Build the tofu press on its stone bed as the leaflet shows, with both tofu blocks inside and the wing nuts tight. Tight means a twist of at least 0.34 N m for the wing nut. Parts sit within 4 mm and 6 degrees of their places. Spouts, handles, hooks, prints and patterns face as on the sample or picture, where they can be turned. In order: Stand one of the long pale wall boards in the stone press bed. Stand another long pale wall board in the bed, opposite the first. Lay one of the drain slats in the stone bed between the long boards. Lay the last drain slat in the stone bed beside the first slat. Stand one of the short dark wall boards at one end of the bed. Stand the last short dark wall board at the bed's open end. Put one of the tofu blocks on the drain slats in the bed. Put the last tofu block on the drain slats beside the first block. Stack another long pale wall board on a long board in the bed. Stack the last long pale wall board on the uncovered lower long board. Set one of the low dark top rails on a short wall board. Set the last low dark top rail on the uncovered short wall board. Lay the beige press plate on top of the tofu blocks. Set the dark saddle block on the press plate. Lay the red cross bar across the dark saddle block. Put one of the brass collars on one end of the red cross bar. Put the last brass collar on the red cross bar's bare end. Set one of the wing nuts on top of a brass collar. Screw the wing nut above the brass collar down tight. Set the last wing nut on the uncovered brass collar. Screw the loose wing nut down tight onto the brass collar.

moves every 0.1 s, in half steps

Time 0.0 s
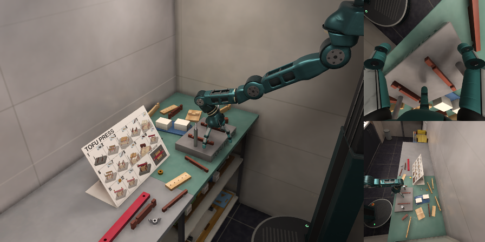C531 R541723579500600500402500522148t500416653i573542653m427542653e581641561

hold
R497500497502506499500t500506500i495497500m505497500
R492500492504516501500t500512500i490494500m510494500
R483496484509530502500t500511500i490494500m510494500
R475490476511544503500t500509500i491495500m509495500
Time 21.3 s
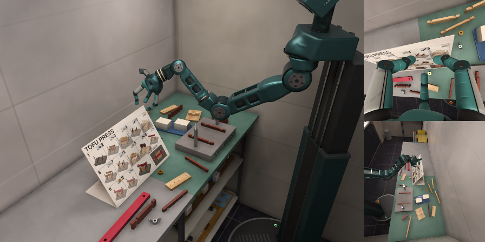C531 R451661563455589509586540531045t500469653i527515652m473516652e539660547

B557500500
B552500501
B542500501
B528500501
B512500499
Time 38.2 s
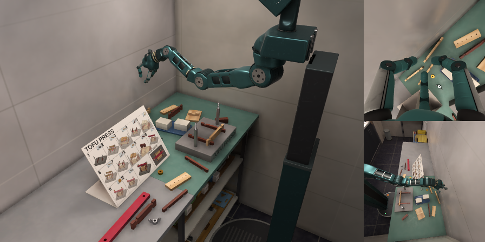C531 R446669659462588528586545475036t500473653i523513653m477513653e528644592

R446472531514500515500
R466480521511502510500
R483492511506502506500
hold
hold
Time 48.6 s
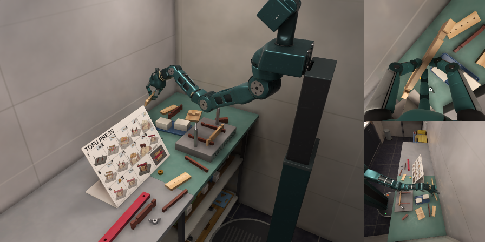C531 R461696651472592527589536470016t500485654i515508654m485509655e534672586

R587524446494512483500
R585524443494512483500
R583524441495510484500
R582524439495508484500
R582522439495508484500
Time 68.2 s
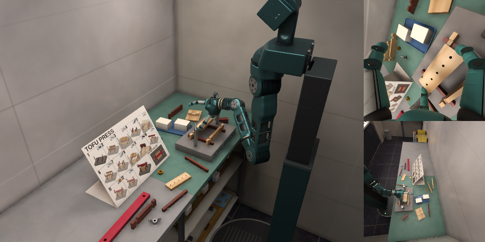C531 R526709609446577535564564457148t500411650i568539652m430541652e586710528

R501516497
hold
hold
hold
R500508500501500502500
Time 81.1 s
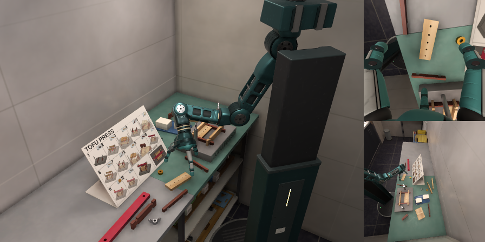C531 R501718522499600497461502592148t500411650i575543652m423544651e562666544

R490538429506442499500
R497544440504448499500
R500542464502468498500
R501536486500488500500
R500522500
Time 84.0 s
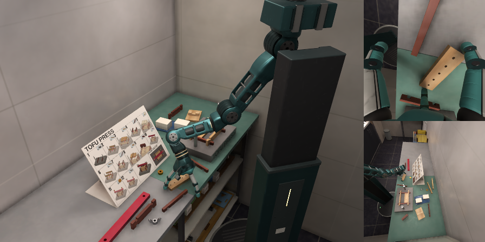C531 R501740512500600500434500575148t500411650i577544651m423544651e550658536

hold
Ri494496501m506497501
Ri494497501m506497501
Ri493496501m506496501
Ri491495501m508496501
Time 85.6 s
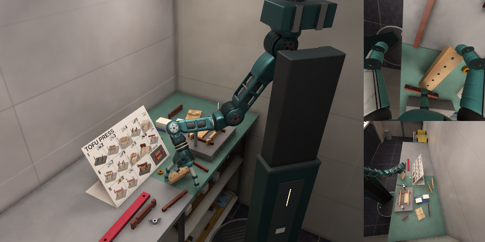C531 R501728513499600501438499578148t500411650i568540651m431540651e554661537

R500422536508540501500
R502426545508550501500
R504436547506552501500
R508444546504552501500
R508446546502552500500
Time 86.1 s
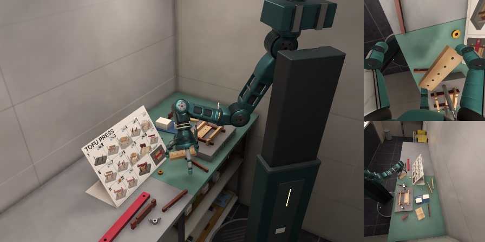C531 R502710525500600506479494598148t500411650i568540651m431540651e562665542

R510446546500552502500
R513448549500552502500
R517450552502552502500
R519452554502552500500
R520456558500552500500
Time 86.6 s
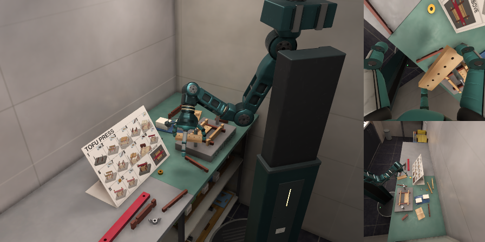C531 R506696539501600505527495596148t500411650i568540651m431540651e568668547

R521460563500552502500
R522464569504552503500
R524470571504552501500
R523478573504552499500
R523486575506552499500
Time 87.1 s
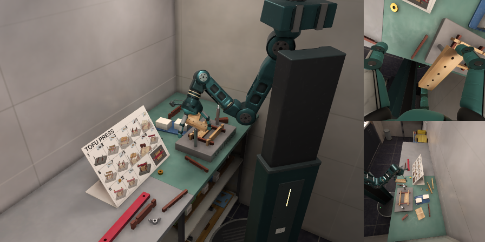C531 R512688558502600506569494572148t500411650i568540651m431540651e573669551

R523494575507550497500
R525500576505550497500
R523506573504552499500
R524512571504552499500
R524518567502552498500
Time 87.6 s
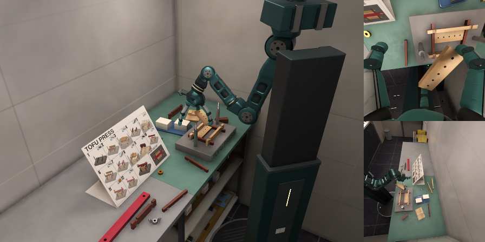C531 R518690577507599507594491532148t500411650i568540651m431540651e577670554

R523522563502552498500
R522526561502552500500
R522530561502550500500
R524536559500552502500
R524540557499552504500
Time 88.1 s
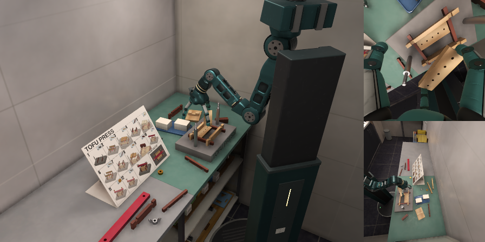C531 R524698593509600502598491484148t500411650i568540651m431540651e582671555

R523544555501550506500
R521550553503550509500
R520562546503546509500
R518568538501538508500
R508558524501522506500
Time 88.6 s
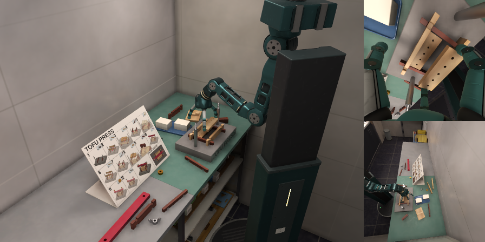C531 R529713606502600499585498447148t500411650i568540651m431540651e588672552

R503540509502508502500
R500522500
hold
hold
hold
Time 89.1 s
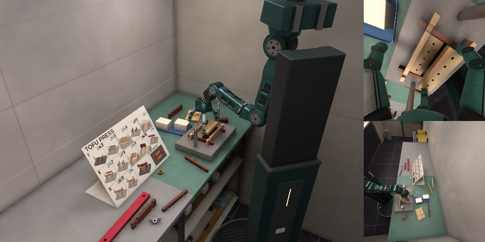C531 R529718606502600500584498445148t500411650i568540651m431540651e590672551

R500508500498500500500
R500518500498502498500
R500520498498502498500
R500518498
R505516497
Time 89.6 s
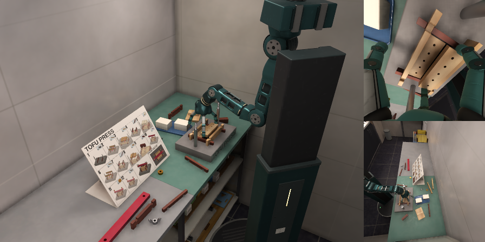C531 R529722606503600499583497445148t500411650i568540651m431540651e590672551

R507516497
R505514497
R502512498
R502508498
hold
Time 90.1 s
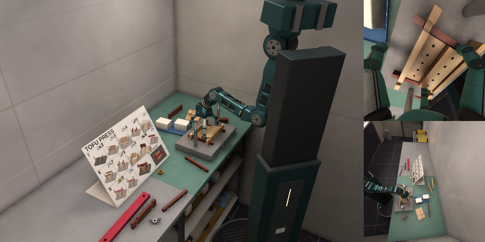C531 R530725605503600499583497445148t500411650i568540651m431540651e591672550

hold
hold
Ri507504499m491505498
Ri508504498m490506497
Ri509505498m489506496
Ri506504498m494504498
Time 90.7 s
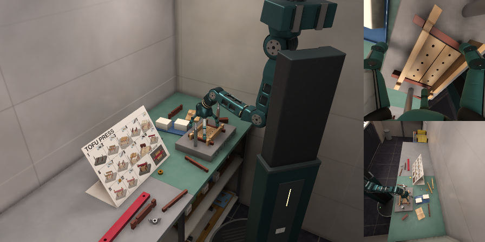C531 R530725605503600499583497445148t500411650i576544650m422545648e591672550

Ri501501500m500500501
Rm503498502
Ri498499501
Rm502499501
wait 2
R500490500m500500501
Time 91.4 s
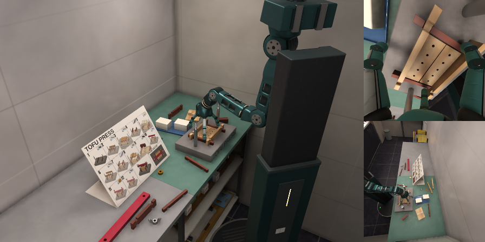C531 R530725605503600499583497445148t500411650i577544650m423545650e591672550

R500478500
R500466500
R502460500
R502466500
R500476500
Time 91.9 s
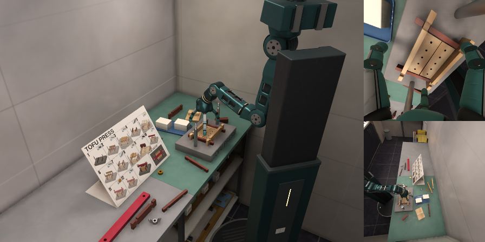C531 R531717605503600499583497445148t500411650i577544650m422545651e590672551

R500488500
hold
hold
R496488511502498500500t500508502i493496502m507496502
R489476525506498499500t500513502i488493502m512493502
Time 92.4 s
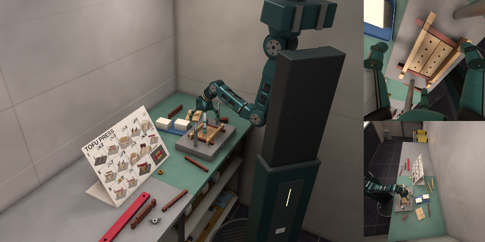C531 R530714606503600499584497445148t500413651i575543651m424544651e589672552

R477466547512496500500t500515502i486492502m513492502
R468464567516496499500t500510500i488493500m511494500
R463460583519496497500t500506500i489494500m509495500
R460458586519496497500t500504500i489494500m509495500
R458458586519496497500t500505500i489494500m510494500
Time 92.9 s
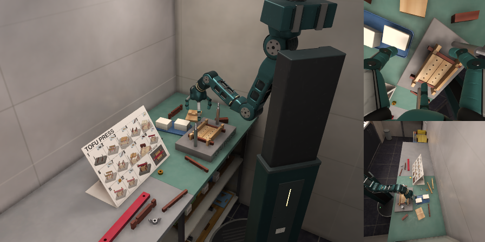C531 R522704624504599513585503448117t500430653i555532652m442533653e579669563

R458458584517498497500t500506500i489494500m510494500
R458458584515500497500t500508500i489494500m510495500
R458458586514500499500t500509500i489494500m510494500
R458458588514500499500t500510500i490494500m510494500
R458458586514500499500t500509500i490494500m510494500
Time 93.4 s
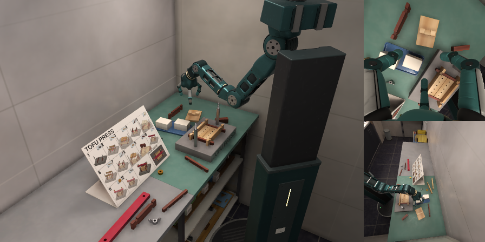C531 R511693647507596527586508449084t500442653i539522652m458524653e565660577

R456458586514500499500t500509500i490494500m510494500
R456460586514500499500t500509500i490494500m511494500
R458460586516500499500t500512500i496498500m511494500
R460460584518500499500t500512500i496498500m505497500
R461460578520498500500t500512500m504498500
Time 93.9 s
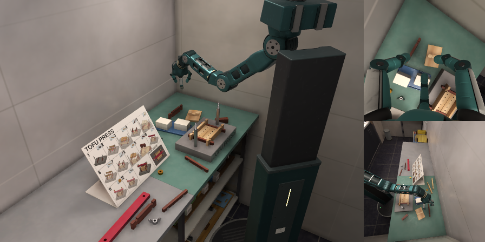C531 R500682671509591540586513451054t500459653i528516652m472516653e554645591

R465464571520496500500t500503500m503498499
R474472552516496499500t500508497i487493496m513492495
R486482534510496500500t500503500i499500500m501500500
R493492515506498501500t500504500
Rt500500501i504502502m496503502
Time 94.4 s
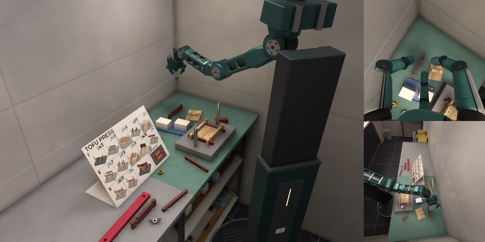C531 R494676684508586550587518455040t500468652i523513652m477513652e549634598

Rt500502501i503502501m497502501
Rt500502500
hold
R500506500
R500516500e500514500
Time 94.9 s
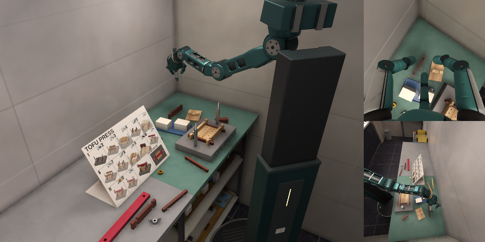C531 R494677683508586551587518455043t500470652i526515653m474515653e549635597

R502528500e500530500
R500538500e500540500
R500546500e500542500
R500550500e500540500
R500546500e500540500
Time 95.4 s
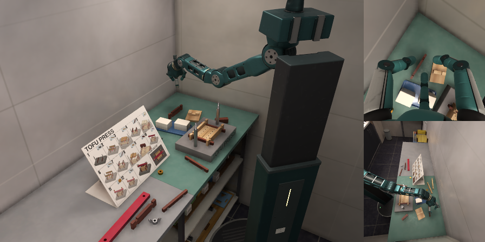C531 R494688683508586551587518455043t500470652i526515653m474515653e549644597

R500540500e500540500
R500536500e500540500
R500538500e500540500
R500538500e500540500
R500542500e500540500
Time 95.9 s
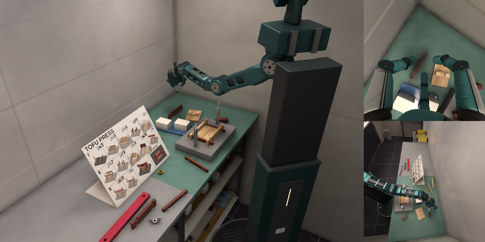C531 R494699683508586551587518455043t500470652i526515653m474515653e549655597

R500540500e500540500
R500542500e500540500
R500538500e500540500
R500538500e500540500
R500540500e500540500
